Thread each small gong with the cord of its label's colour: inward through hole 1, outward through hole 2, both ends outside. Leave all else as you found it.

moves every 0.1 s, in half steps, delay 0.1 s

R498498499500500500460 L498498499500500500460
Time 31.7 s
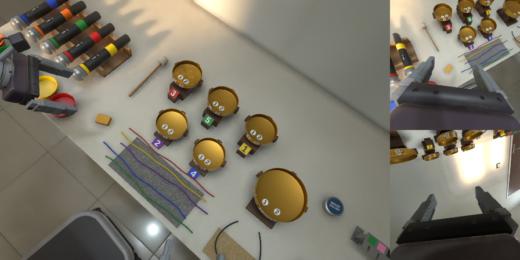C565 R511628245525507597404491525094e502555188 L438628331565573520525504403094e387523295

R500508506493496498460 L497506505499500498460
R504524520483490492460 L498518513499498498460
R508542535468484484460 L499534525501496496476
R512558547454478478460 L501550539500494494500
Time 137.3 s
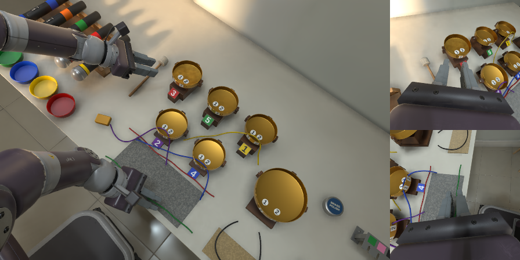C565 R488667269563575477464502407013e446562252 L483651370580556520525500403030e407573315

hold
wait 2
R499500498
R501500498
R501500498
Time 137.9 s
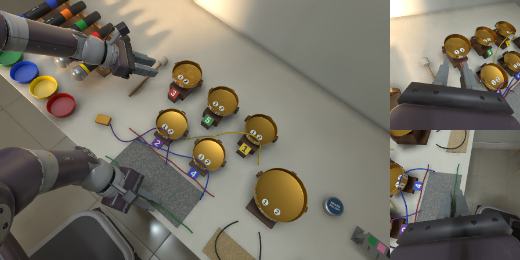C565 R488667269562574476464500407013e446562252 L483651370580556520525500403030e407573315

hold
hold
R507504494
R516514491
R530526487
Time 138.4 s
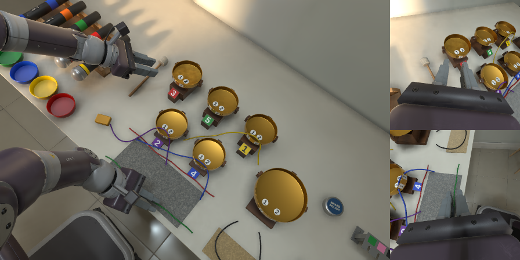C565 R489669268562574476464500407013e447563253 L483651370580556520525500403030e407573315

R541536484
R541538484
R533534484
R522526489
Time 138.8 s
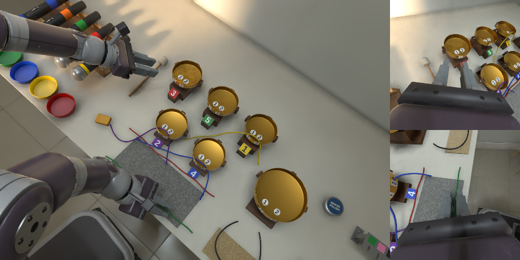C565 R497676266562574476464500407013e453568254 L483651370580556520525500403030e407573315

R513520494
R507514496
R503508497
hold
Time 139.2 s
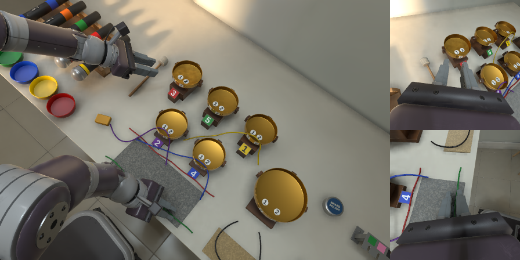C565 R499680265562574476464500407013e456572256 L483651370580556520525500403030e407573315

R501504498500500500500 L501498498
R501504498500500500487
hold
hold
hold
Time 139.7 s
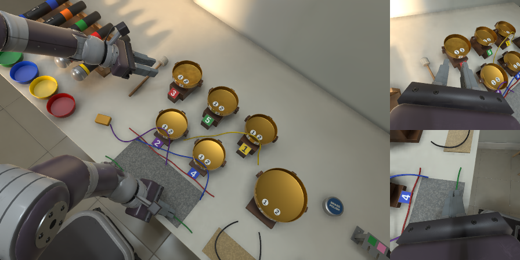C565 R499680265563574476464500407001e456572256 L483651370580556520525500403030e408573315

hold
hold
R501504498500500500512
hold
hold
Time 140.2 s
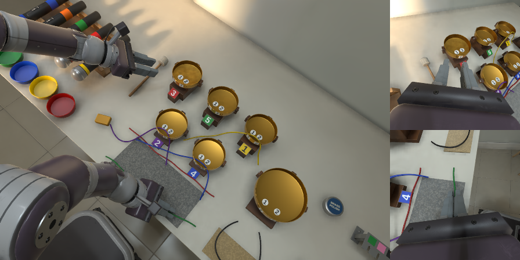C565 R499680265563574476464500407011e456572256 L483651370580556520525500403030e408573315

hold
R501500498
R498494499
R490482501
R477468507
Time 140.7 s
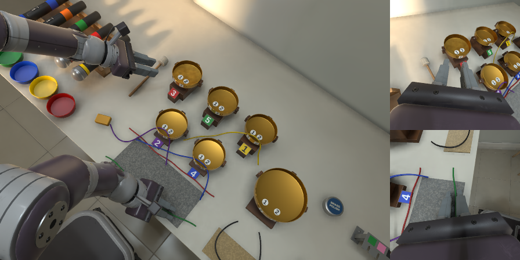C565 R499680265563574475464500407013e455572256 L483651370580556520525500403030e408573315

R467460510
R460456512
R462460511
R472472510
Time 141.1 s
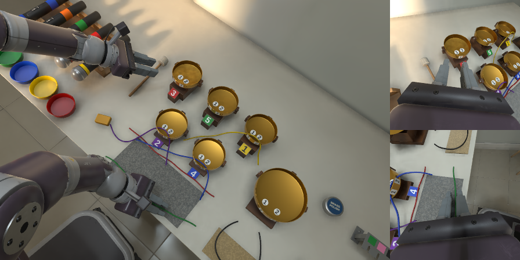C565 R493672267563574476464500407013e450566254 L483651370580556520525500403030e407573315

R483484505
hold
hold
hold
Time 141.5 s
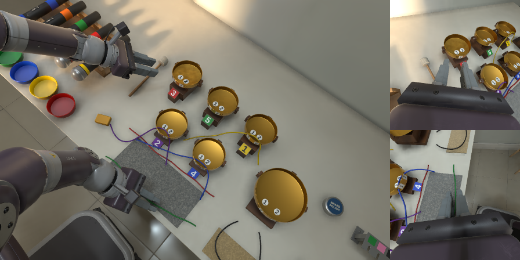C565 R488668269563574476464500407013e446563253 L483651370580556520525500403030e408573315

R507504496
R514512492502498501500
R528524488502496501500
R537532485500496500500
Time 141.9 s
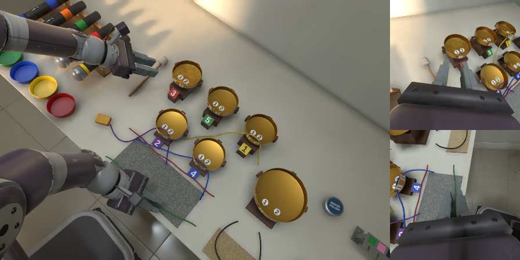C565 R491670268562575477465500406013e448564253 L483651370580556520525500403030e408573315

R537536483500496500500
R532534487
R522526489502496499500
R512520492
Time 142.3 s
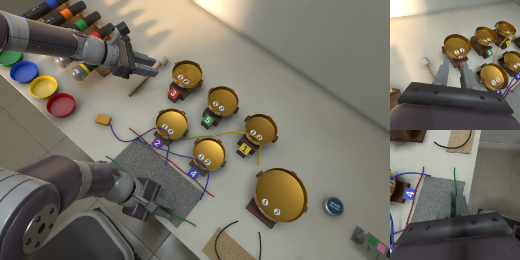C565 R498678265563575478467500406013e454569254 L483651370580556520525500403030e407573315

R505512494
R503506497500500500500
R502502499
hold
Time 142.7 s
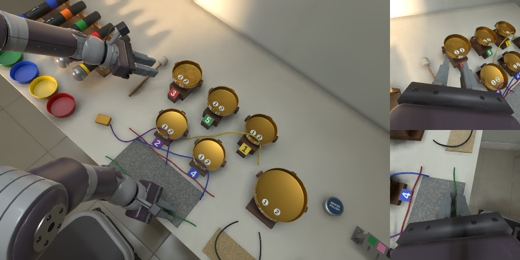C565 R499680265563575478468500405013e456571255 L483651370580556520525500403030e407573315

hold
hold
R502502499500500500487
hold
hold
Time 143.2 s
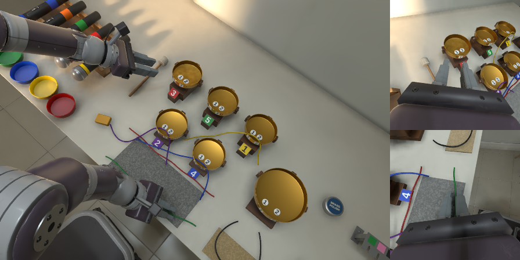C565 R499680265563575478468500405001e456572255 L483651370580556520525500403030e408573315

hold
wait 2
R501502498502500499513
hold
hold
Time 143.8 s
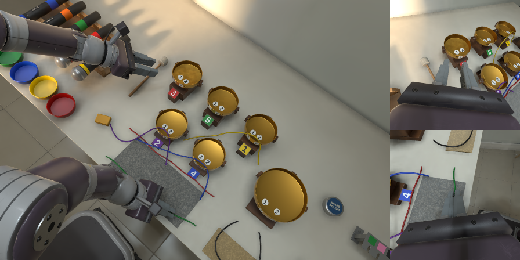C565 R499680265563575479467500405014e456572255 L483651370580556520525500403030e408573315

hold
R501500498
R498492499
R488480501
R476468505
R467460508
